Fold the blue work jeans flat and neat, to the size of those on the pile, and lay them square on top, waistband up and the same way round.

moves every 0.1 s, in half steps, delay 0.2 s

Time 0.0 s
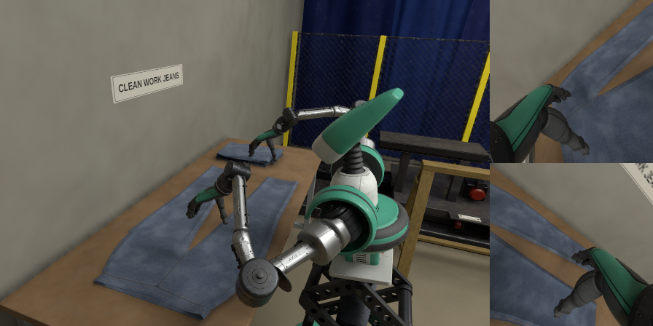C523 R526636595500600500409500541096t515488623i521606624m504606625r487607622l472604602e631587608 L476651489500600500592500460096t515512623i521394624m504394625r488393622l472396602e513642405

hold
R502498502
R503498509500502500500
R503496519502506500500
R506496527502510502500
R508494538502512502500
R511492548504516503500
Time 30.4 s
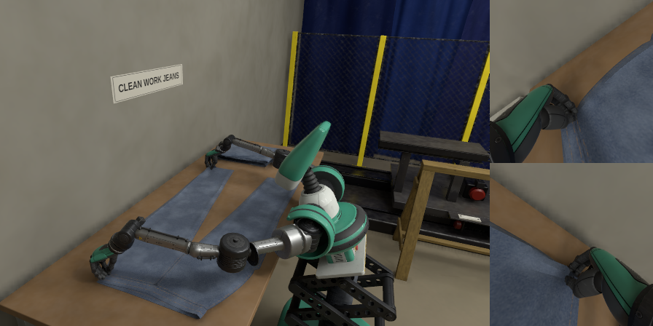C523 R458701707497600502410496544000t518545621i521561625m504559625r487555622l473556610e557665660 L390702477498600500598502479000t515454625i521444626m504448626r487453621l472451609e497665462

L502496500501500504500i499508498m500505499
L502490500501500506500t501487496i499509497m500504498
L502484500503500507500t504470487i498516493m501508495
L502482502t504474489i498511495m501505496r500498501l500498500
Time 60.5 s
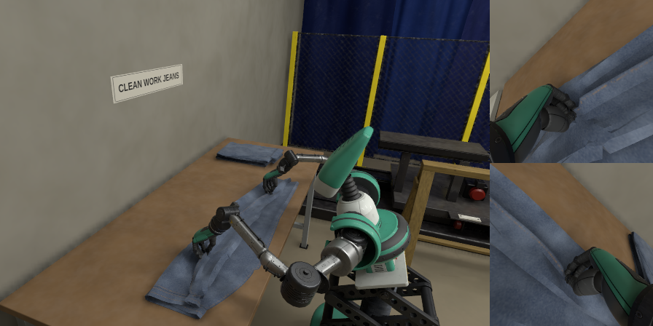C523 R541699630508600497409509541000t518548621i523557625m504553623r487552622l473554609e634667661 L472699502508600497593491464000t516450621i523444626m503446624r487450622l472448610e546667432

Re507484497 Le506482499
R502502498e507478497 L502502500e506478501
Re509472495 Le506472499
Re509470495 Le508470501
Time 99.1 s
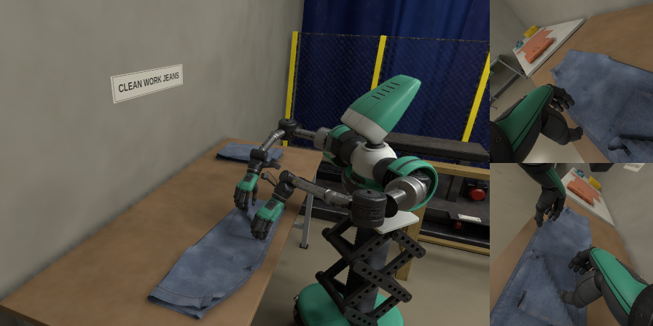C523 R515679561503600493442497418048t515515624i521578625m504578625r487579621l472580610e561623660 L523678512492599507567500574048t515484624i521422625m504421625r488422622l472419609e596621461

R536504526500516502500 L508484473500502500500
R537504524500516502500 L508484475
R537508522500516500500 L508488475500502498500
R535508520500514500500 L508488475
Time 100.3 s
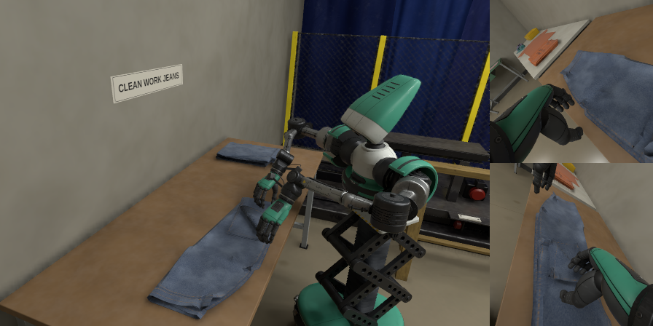C523 R533683572498600491422493437048t515515624i521578625m504578625r487579621l472580610e575626674 L527672498493600506570500572048t515484624i521422625m504421625r488422622l472419609e607618451

hold
hold
hold
R498500498500498500500
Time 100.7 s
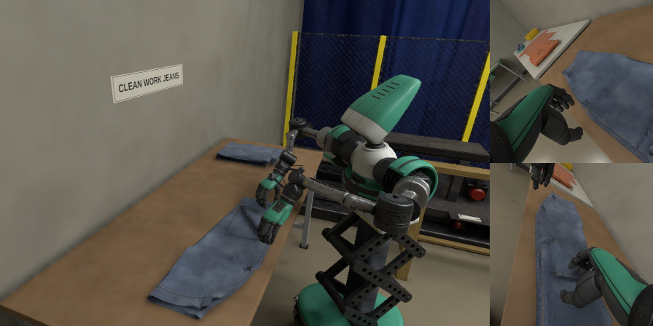C523 R534683573497600491421493439048t515515624i521578625m504578625r487579621l472580610e576626674 L527672497493600506570500572048t515484624i521422625m504421625r488422622l472419609e608618451

R497502495500494500500
R493504495498490502500
R491508494498488502500
R491512493498486502500
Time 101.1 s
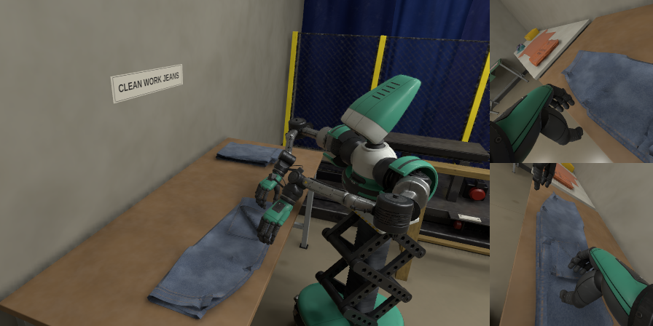C523 R534684572497600491424492436048t515515624i521578625m504578625r487579621l472580610e575626674 L527672497493600506570500572048t515484624i521422625m504421625r488422622l472419609e608618451

R493516491498486502500
R493520493498486502500
R491522494498486502500
R491524494497486504500
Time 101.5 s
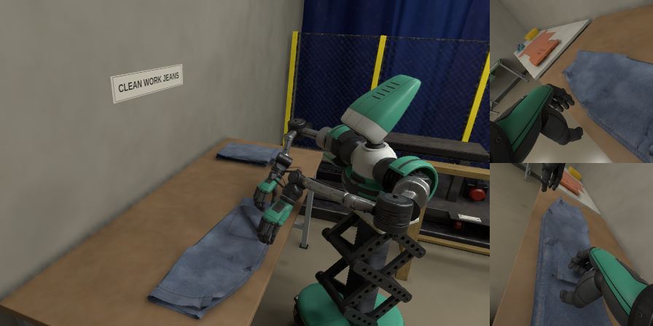C523 R532687570497599489431491429048t515515624i521578625m504578625r487579621l472580610e574627673 L527672497493600506570500572048t515484624i521422625m504421625r488422622l472419609e608618451

R493524493497488504500
R495528493500492502500
R495530495500496500500
R495530495e487498490
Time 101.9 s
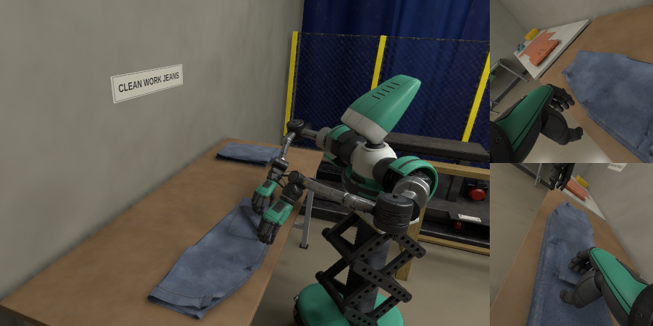C523 R530692569497599488437489423048t515515624i521578625m504578625r487579621l472580610e573628672 L527672497493600506570501572048t515484624i521422625m504421625r488422622l472419609e608618451

R496526497t500502500i500498500m500498500r500498500l501499500e489498490
R499514496e494500497
Rt500504500i500498500m500497500r500498500
R498500498498500502500t500507500i500497500r500494500l500494500
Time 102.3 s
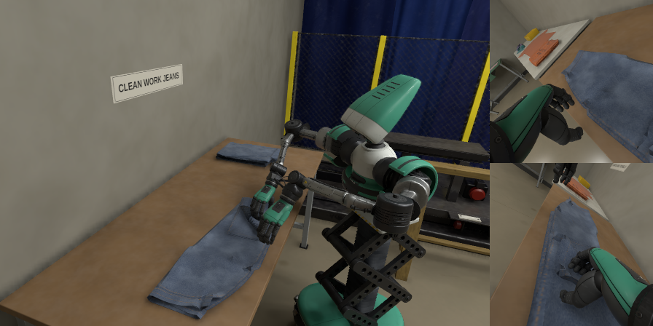C523 R529698568497599488437489423046t515516624i521577625m504577625r487577621l473580610e571628670 L527672497493600506570500572048t515484624i521422625m504421625r488422622l472419609e608618451

Rt501520496i500491499m500495499
R498500498498500502500t503533489i499483496m500491497r500495500l500494500
R498500498498500502500t504537485i499479494m501488496r500496500l500495500
R498500498497500504500t502521492i500486497m501490498r500495500l500495500
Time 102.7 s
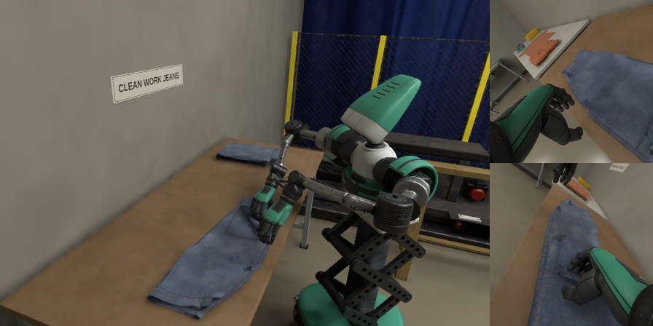C523 R529698568496599487438487423019t516535621i521567624m504571624r487572621l473574610e571629670 L527672497493600506570500572048t515484624i521422625m504421625r488422622l472419609e608618451

R498500500497500504500t500504500i500494499m500495500r500494500l500494500
R500500500496500501500t499498503i500495500m500498501r500494500l500495500
R498500498496500501500t499497503m500498501r500495500l500495500
R498500498497500504500t499493504i500498500m500499501r500498500l500498500
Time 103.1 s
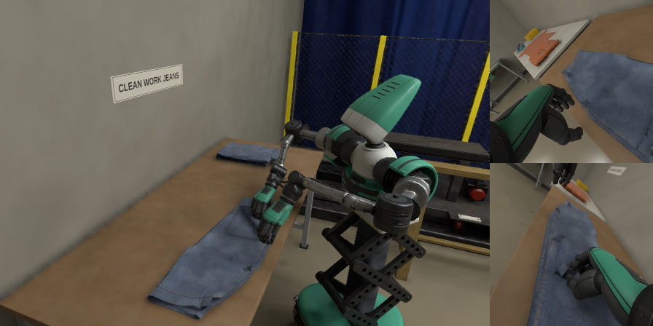C523 R529698567494599485438485423000t517548618i521562624m504564623r487565621l472567610e571629671 L527672497493600506570500572048t515484624i521422625m504421625r488422622l472419609e608618451

R498500498497500504500t499489504i500501501m500500501l500500499
R500500500495500503500t499486504i500504502m500502501r500502500l500502500
R500498500495500503500t499490503i500502501m500500501r500500501l500501500
R500498498493500505500t500499501m500501501r500496500l500496500
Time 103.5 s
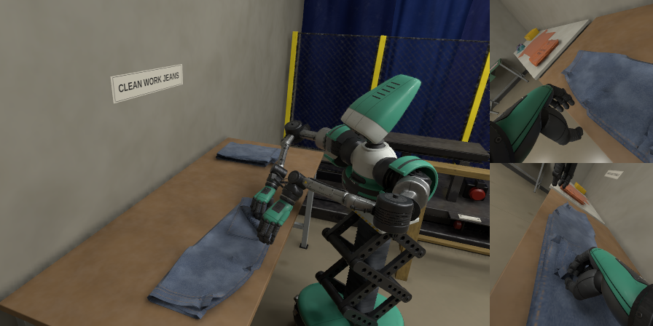C523 R528698567492598482438481424011t516536623i521562625m504563624r487563621l472565609e572630671 L527672497493600506570500572048t515484624i521422625m504421625r488422622l472419609e608618451

R498500498493500505500t501509498i500497499m500498500
Rt502520493i500491497m500495498
R498500498498500502500t503529487i500485495m500492497r500498500l500498500
Rt504530483i499483493m500491496r500498500
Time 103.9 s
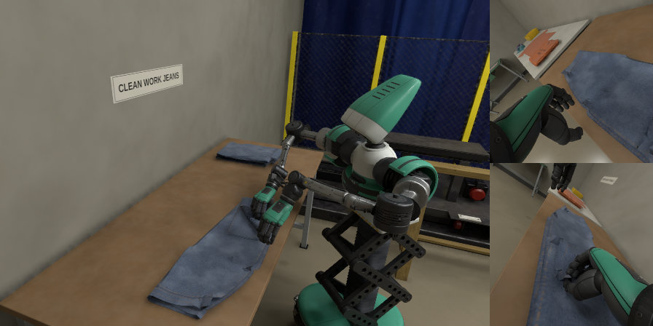C523 R528698566489597479439477424004t516542622i521559624m504561625r487560622l472562609e573630672 L527672497493600506570500572048t515484624i521422625m504421625r488422622l472419609e608618451

R498500498t504527485l500498500
Rt503525486m500492497r500498500
Rt504528483i500481492m501490496l500498500
Rr500498500
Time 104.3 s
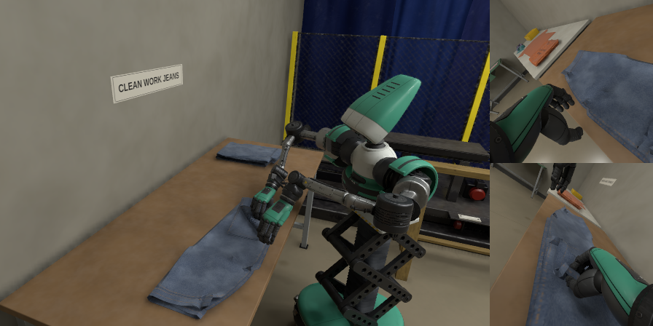C523 R528698566489597478439476424000t516546621i519559624m504560624r487557622l472559609e573631672 L527672497493600506570500572048t515484624i521422625m504421625r488422622l472419609e608618451

Rt505529483i501480492l500498500
Rm500489496
Rt504529482i499479491r500499500
Rm500489496r500499500
Rt504527483i496478491m501491496r500498500l500499500
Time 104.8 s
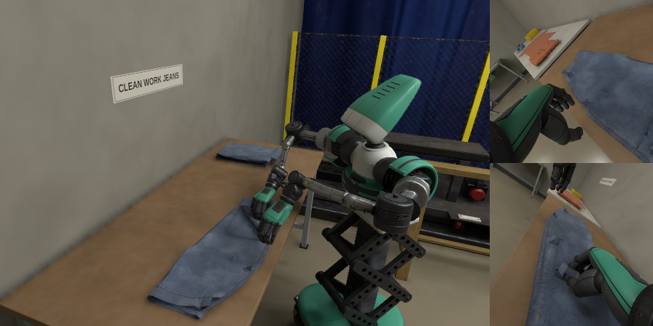C523 R527698566489597478439476424000t518549620i525559625m504557624r487556622l472557609e573631672 L527672497493600506570500572048t515484624i521422625m504421625r488422622l472419609e608618451

hold
hold
Rt506527483i502477490l501499500
hold
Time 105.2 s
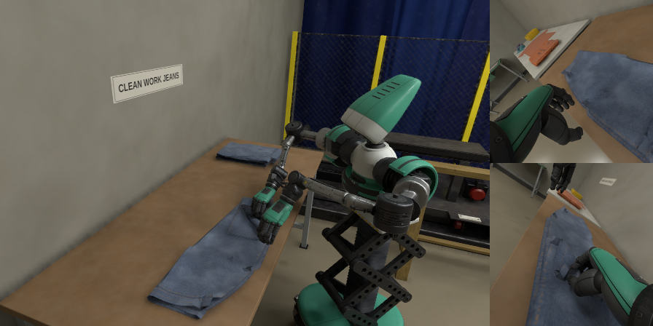C523 R527698566489597478439476424000t515549620i519560625m504556623r487554622l473556609e573631672 L527672497493600506570500572048t515484624i521422625m504421625r488422622l472419609e608618451

Rr500499500
Ri501476490
R498492498500502500500
R494480497502504498500m501491496
R491470494505504497500m500490496l500499500
R489464494505504495500
R487464492505506495500t503528482r500499500
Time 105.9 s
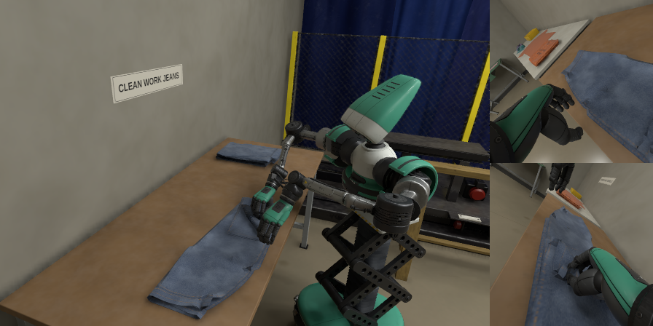C523 R526694565490597480437478425000t517549620i524559626m504556624r487553622l473555609e572629671 L527672497493600506570500572048t515484624i521422625m504421625r488422622l472419609e608618451

R485466492507508495500l500499500
R483472491507510495500i496476489
R481476489505512495500m501491496
R480478489505514495500
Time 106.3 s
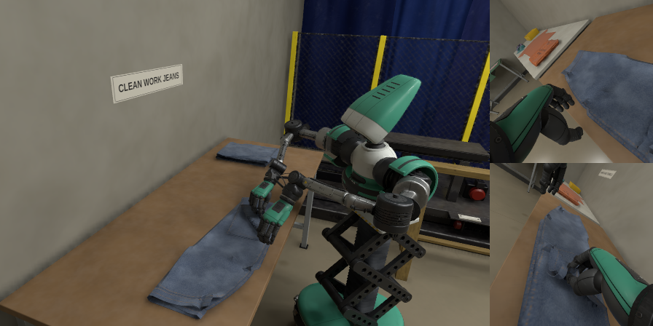C523 R524688564492598484433483427000t517550620i524560626m504555624r487552622l473554609e569627669 L527672497493600506570501572048t515484624i521422625m504421625r488422622l472419609e608618451

R480480489505516495500
R478480488507518495500
R478482486507518495500
R478486486505518493500i499475489
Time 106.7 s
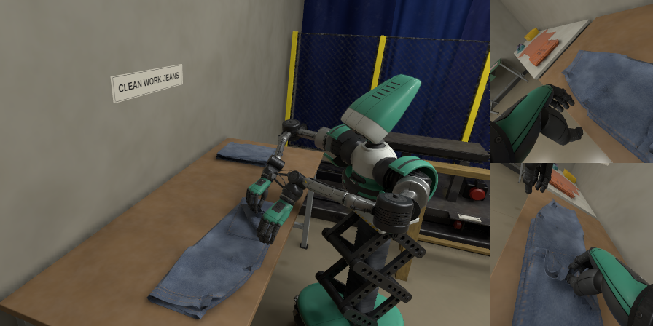C523 R519684562495599488424489436000t516550620i521560626m504554624r487552622l473554609e564625664 L527672497493600506570501572048t515484624i521422625m504421625r488422622l472419609e608618451

R476488486505518493500e475484468
R474492486505520493500
R474494486507520495500
R474500486505518493500t505528482
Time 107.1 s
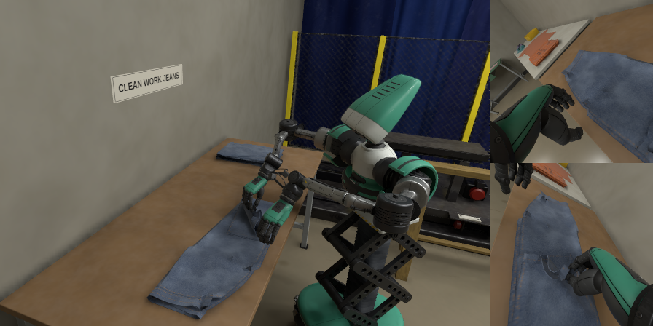C523 R515682559499600492417494444000t516550620i520560626m504554624r487552622l473554609e559623658 L527672497493600506570501572048t515484624i521422625m504421625r488422622l472419609e608618451

R472502485505518493500
R472506485505518493500
R472508485503518492500
R472510485503518492500
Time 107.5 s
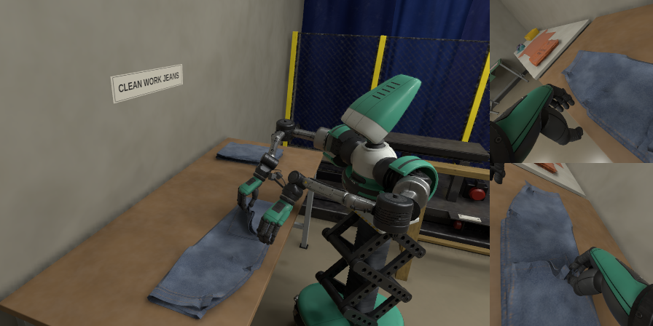C523 R509682556504600496410502457000t516550620i520560626m504554624r487552622l473554609e555622650 L527672497493600506570501572048t515484624i521422625m504421625r488422622l472419609e608618451

R474512488503518492500
R474512486503516492500
R474514486503516492500
R474518486503516492500
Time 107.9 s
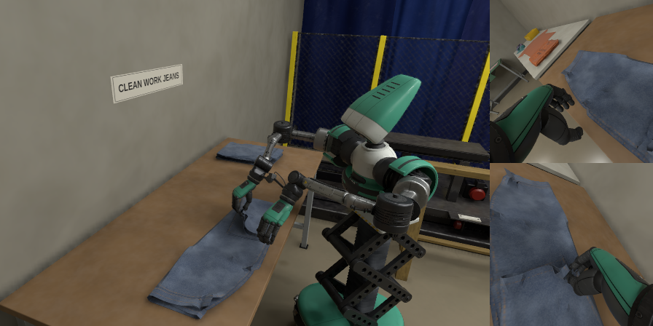C523 R504685554510599497405508469000t516550620i520560626m504554624r487552622l473554609e551623643 L527672497493600506570501572048t515484624i521422625m504421625r488422622l472419609e608618451

R476522488503514494500e488502464
R478526488503514494500e489504466
R478528488501512494500e491508468
R480530489501512496500
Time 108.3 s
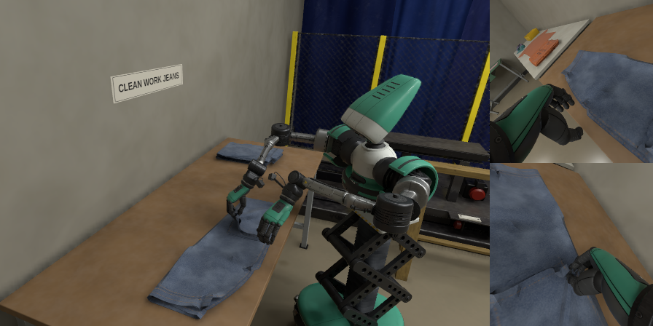C523 R499688551514599498403513478000t516550620i520560626m504554624r487552622l473554609e548624636 L527672497493600506570501572048t515484624i521422625m504421625r488422622l472419609e608618451

R481528489501510496500
R487522492500508498500
hold
hold
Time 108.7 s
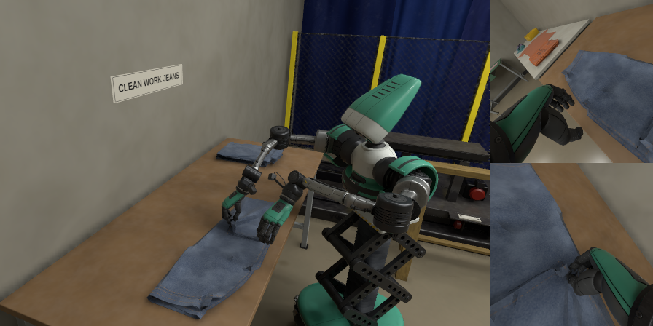C523 R495694549518598498403517486000t516550620i520560626m504554624r487552622l473554609e547627630 L527672497493600506570501572048t515484624i521422625m504421625r488422622l472419609e608618451

hold
hold
hold
R498500500499500504500t504524485i500477490m501493496l500501500
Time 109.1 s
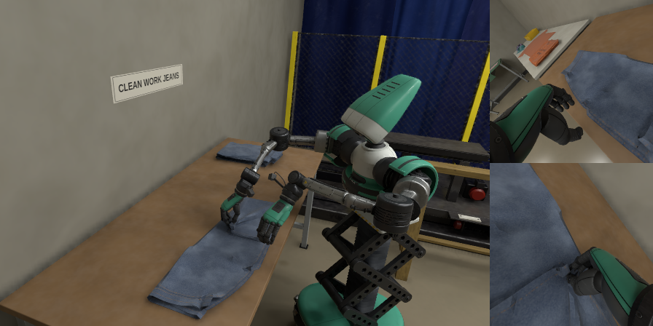C523 R495695549518598497402517486000t516550620i520560626m504554624r487552622l473554609e547627630 L527672497493600506570501572048t515484624i521422625m504421625r488422622l472419609e608618451

R498502500498500510500t502510495i500485494m501497498r500503500l500503500
R498504500498500514500t500487503i502499499m500507501r500509500l499510500
R498506500497500516500t500485504m501504501r500507500l500506500
R498506500497500516500t499477504i501503499m500510501r500509500l500508500
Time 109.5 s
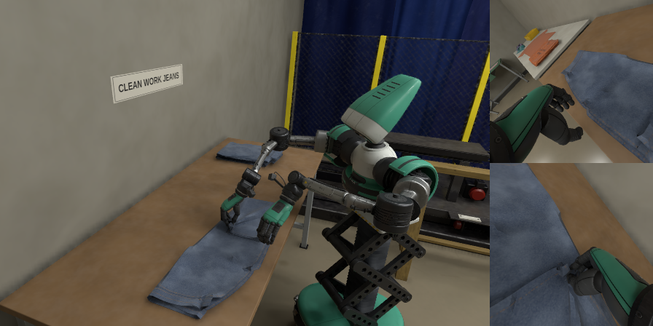C523 R494696549512599496402511486000t516549620i521561626m504555624r487556622l472558609e547627631 L527672497493600506570500572048t515484624i521422625m504421625r488422622l472419609e608618451

R500506500498500514500t499486503i500502501m500504501r500503500l500502500
R498504500498500514500t500490501i500507500m500507500r500507500l500507500
R496504497498500514500t500498500i500503500m500502500r500503500l500504500 Lt500503500i500497500m500497500r500497500l500497500
R481504495498496510500t500495500i500508500m500507500r500508500l500508500 L501500508t500509500i500492500m500492500r500491500l500492500
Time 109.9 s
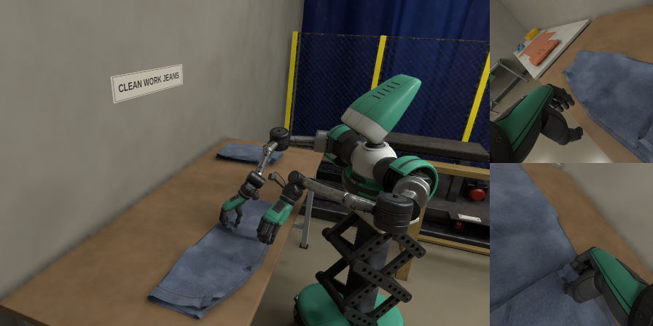C523 R493697549501600495401501486021t515528625i521563626m504564626r487563622l472565609e547628633 L527672497493600506570500572048t515484624i521422625m504421625r488422622l472419609e608618451

R465502492499492506500t500490500i500511500m500511500r500511500l500511500e496498487 L499500516i500492500m500492500l501494500
R457500493499490504500t500485500i500515500m500516500r500515500l501513500 L499502522
R462498494500488502500t500481500i500517500m500517500r500517500l501514500 L500502524l500498500e486494512
R475490494500484500500t500483499 L502502527
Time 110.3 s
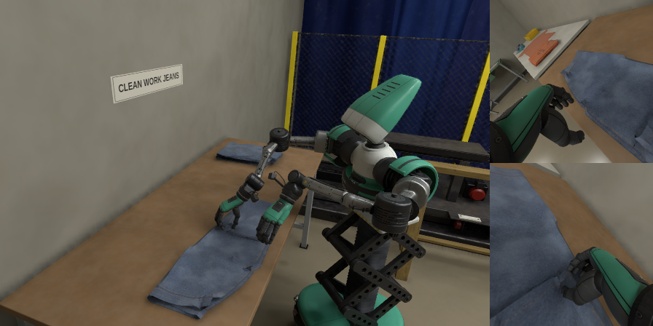C523 R487697547496600494402495482043t515518625i521576625m504576625r487576622l472578609e547628631 L527672499493600506569500572064t515493624i521414625m504414625r488413622l473412609e606618452

R483478495498482498500t500488499 L502502529
R488468498499480496500t500497499 L501506533
R490460500499478494500t500503500l500501500 L499504534
R492464501501476494500 L498504536
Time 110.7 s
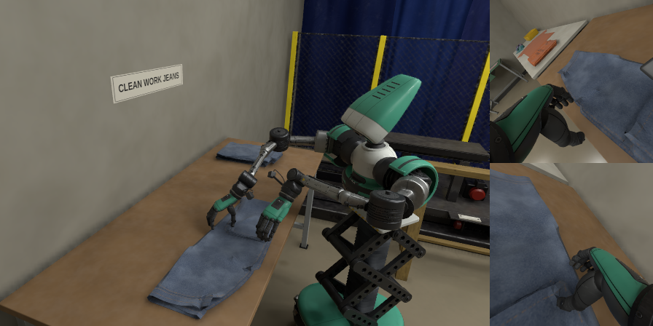C523 R483694546499600493405497470071t515501624i521587625m504587625r487588622l473587609e547627631 L527673505493600506570500572065t515493624i521413625m504413625r488413622l472410609e603618455

R494470501499474496500t500503501l500501500 L500502536
R498476502498474498500l500502500 L502504539502500500500
R497478506498474498500t500501500 L500504538
R499482508498472498500 L500506538e478496525
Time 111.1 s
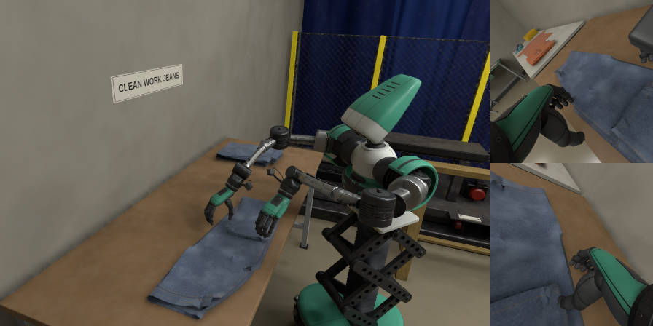C523 R482688546503600493412500453067t515505625i521587625m504587625r487588622l473589609e547625632 L527674513493600507570500572065t515493624i521413625m504413625r488413622l472410609e599618459

R499484508498472498500 L500504540500500502500
R500482510498472500500 L500504540
R502482512498472500500 L500502540
R502484514498472500500e502500511 L502504541
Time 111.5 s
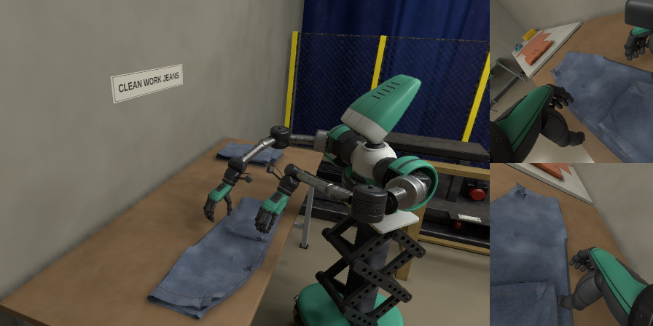C523 R482683548506600494424500435066t515506624i521587625m504587625r487588622l473590609e548626635 L527675522492599507569500572065t515493624i521413625m504413625r488413622l472410609e594618464

R504486515500470498500 L501504543
R505486519500472498500 L500506540502500500500
R505488521498472498500 L500504538
R507490521498474500500 L500504538
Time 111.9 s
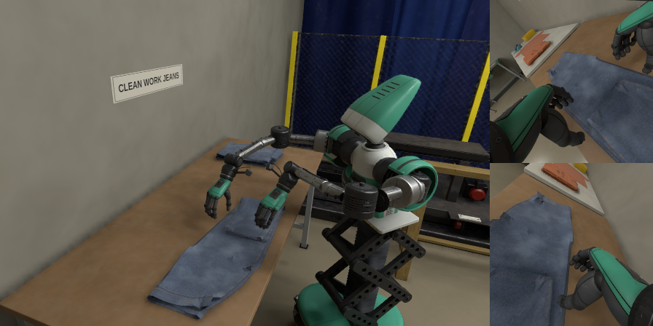C523 R483681551508600495437501422066t515506624i521587625m504587625r487588622l473590609e548627637 L527676530492599507569500572065t515493624i521413625m504413625r488413622l472410609e590619470

R509492522498474500500 L500504538e483500530
R509492522498474498500 L500504536e485498528
R508492524500476498500 L501504535502500502500e488498524
R508494524500478498500 L501504533
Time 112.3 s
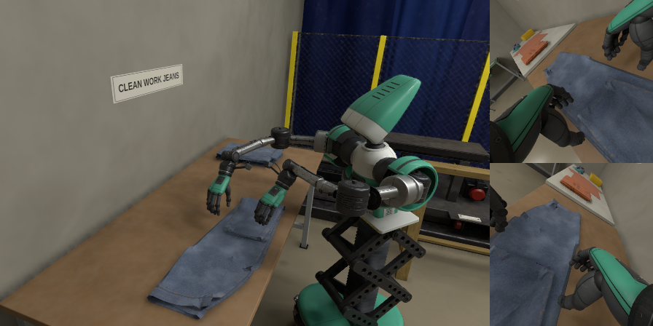C523 R484679556509599495453500412066t515506624i521587625m504587625r487588622l473590609e549628639 L527677537492599508569500572065t515493624i521413625m504413625r488413622l472410609e587620476

R509496522500478498500 L501504531
R509496522498480498500 L500502528
R509496520498482500500 L500502526
R509498520500484500500 L501502522
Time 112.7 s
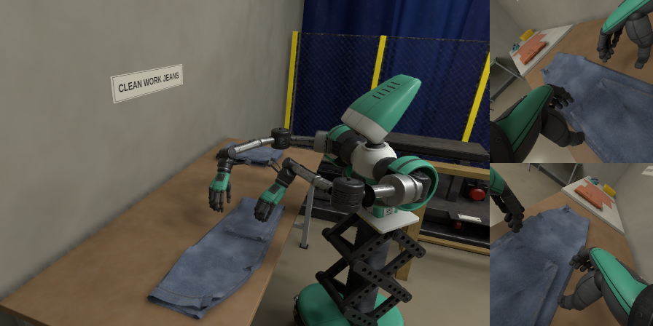C523 R486678561511599496468500405066t515506624i521587625m504587625r487588622l473590609e550630640 L527678544491599508569500572065t515493624i521413625m504413625r488413622l472410609e584620481

R509500518500486498500 L501502518
R504500511 L500500510
R501500504
R500498500500500500500 L500498500
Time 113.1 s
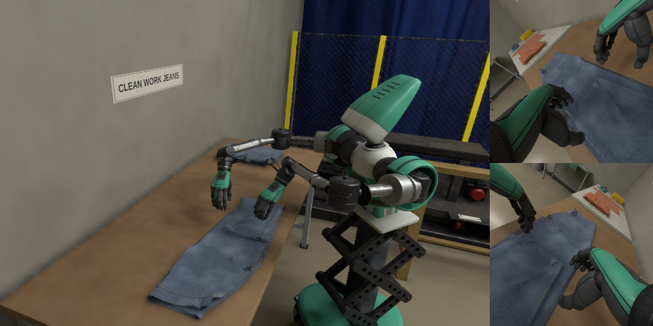C523 R487678564512599497476500403066t515506624i521587625m504587625r487588622l473590609e550630641 L527678548491599508569500572065t515493624i521413625m504413625r488413622l472410609e583621484

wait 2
B502502500
B505506500
B509511500
B513515500
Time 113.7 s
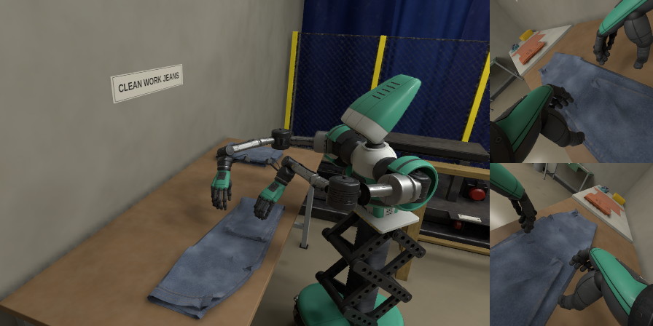C523 R487678564512599497476500403066t515506624i521587625m504587625r487588622l473590609e550630640 L527678547491599508569500572065t515493624i521413625m504413625r488413622l472410609e582621483

B518519500
B521524501
B524528501
B527531500
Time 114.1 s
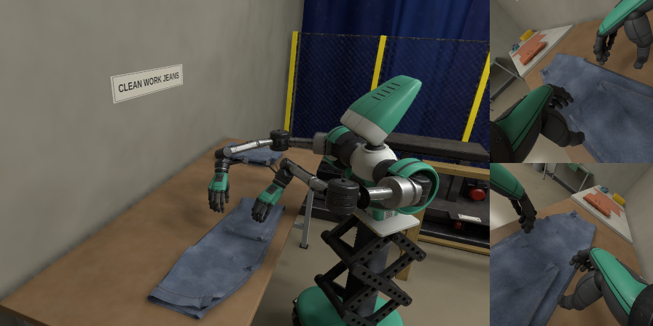C523 R483678554512599497476500403066t515506624i521587625m504587625r487588622l473590609e545630631 L522678537491599508569500572065t515493624i521413625m504413625r488413622l472410609e578621474

B530534500
B533537500
B535540501
B538542501
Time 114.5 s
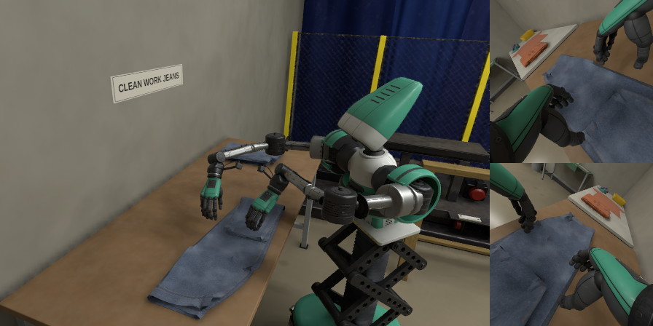C523 R477678539512599497476500403066t515506624i521587625m504587625r487588622l473590609e538630614 L516678523491599508569500572065t515493624i521413625m504413625r488413622l472410609e571621457

B539544501
B540546500
B540547500
B541547500
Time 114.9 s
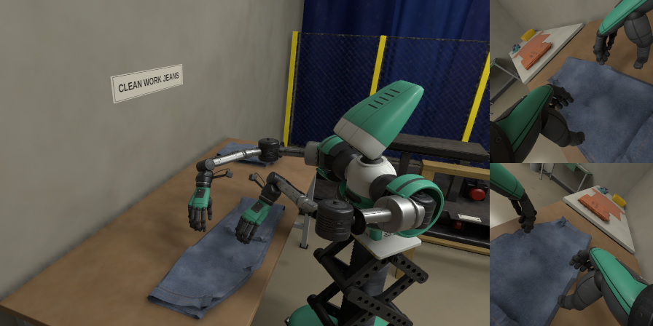C523 R467678517512599497476500403066t515506624i521587625m504587625r487588622l473590609e529630592 L507678501491599508569500572065t515493624i521413625m504413625r488413622l472410609e562621435

B542547501
B541546501
B540545501
B539544500
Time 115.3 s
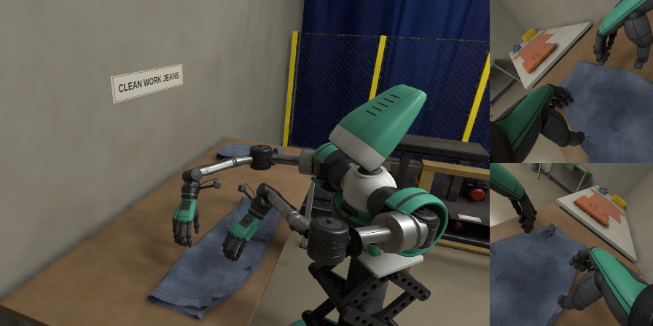C523 R457678494512599497476500403066t515506624i521587625m504587625r487588622l473590609e518630568 L497678478491599508569500572065t515493624i521413625m504413625r488413622l472410609e552621412

B538543500
B536541501
B533538501
B531535500
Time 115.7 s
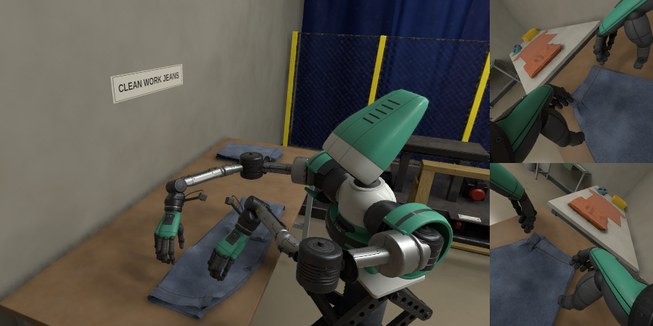C523 R447678472512599497476500403066t515506624i521587625m504587625r487588622l473590609e509630547 L487678456491599509569500573065t515493624i521413625m504413625r488413622l472410609e542621390

B528532500
B525528500
B521524501
B518520501
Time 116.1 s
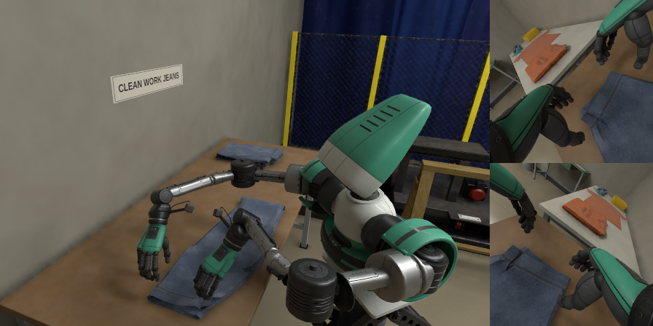C523 R440678454512599497476500403066t515506624i521587625m504587625r487588622l473590609e502630531 L480678438491599509569500573065t515493624i521413625m504413625r488413622l472410609e536621374

B514516500
B510511500
B506507500
hold
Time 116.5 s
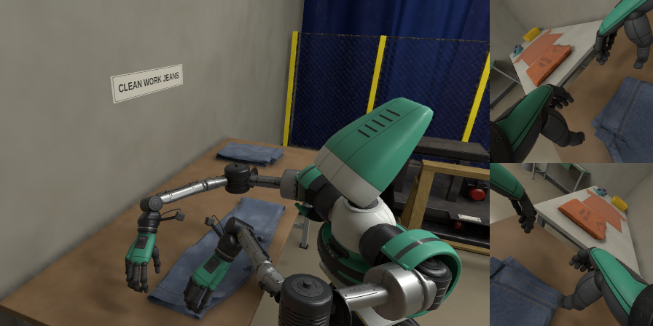C523 R436678445512599497476500403066t515506624i521587625m504587625r487588622l473590609e498630522 L475678429491599509569500573065t515493624i521413625m504413625r488413622l472410609e532621366

hold
hold
hold
hold
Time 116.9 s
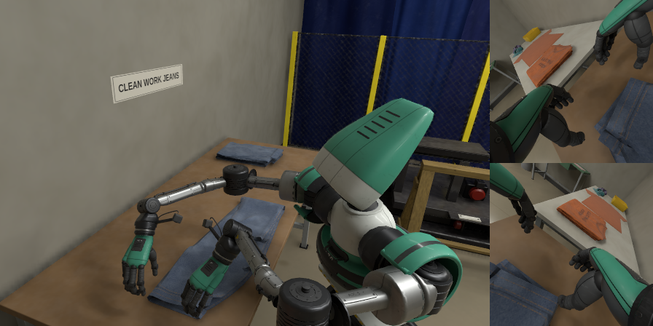C523 R435678444512599497476500403066t515506624i521587625m504587625r487588622l473590609e497630521 L475678428491599508569500573065t515493624i521413625m504413625r488413622l472410609e532621365

R504506503500498500500t500502500i500499500m500499500r500499500 L499504506t500499500i500502500m500501500r500501500
R509510509502496500500r500496500l500496500 L497510516t500496500l500502500
R512516514502494500500t500512500i500494500m500497500 L495516521502500498500t500491500i500505500m500502500
R512518514502494498500t500503500i500498500m500498500r500498500l499500500 L492518523502498498500t500499500i500500501m500501500
